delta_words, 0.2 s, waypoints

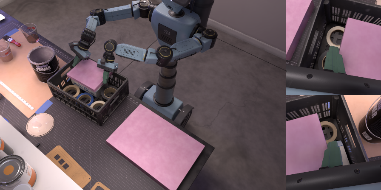R -384 1083 1010, -47 81 -34, -75 -17 63, 0. L -190 1085 883, -18 81 -56, -87 13 47, 0. Camera 1294, 2 81 59, 100 -3 0

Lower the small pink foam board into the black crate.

R right 1 down 4 tipaway 0 L left 2 down 4 away 1 tipaway 0 open 1
